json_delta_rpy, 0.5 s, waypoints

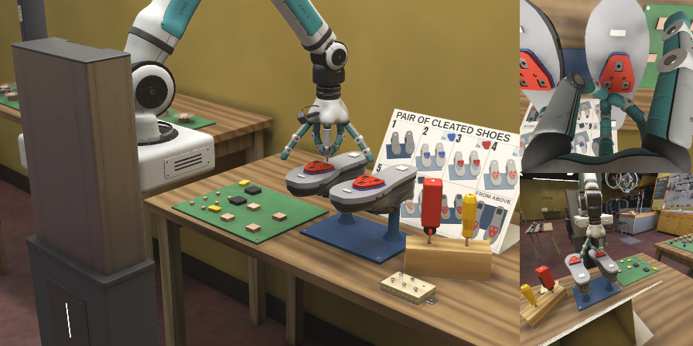R 524 -117 220, 0 0 -100, 80 61 -1, 4, tips 0 -9 132, 104 -34 136, 7 8 133, -7 8 132, -104 -34 136. Base. Camera -800 -1197 809, 66 66 -35, 70 -71 -2

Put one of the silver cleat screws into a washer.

{"arm": {"position": {"x": 1.8, "y": 3.7, "z": -3.4}, "rotation": {"roll": 0.3, "pitch": -0.1, "yaw": 0.0}, "grip": 0.01, "index": {"index_x": 0.4, "index_y": 0.2, "index_z": -0.5}, "middle": {"middle_x": -1.7, "middle_y": -0.4, "middle_z": -0.8}, "ring": {"ring_x": 1.3, "ring_y": -0.2, "ring_z": -0.6}, "little": {"little_x": 0.1, "little_y": 0.1, "little_z": 0.1}}}
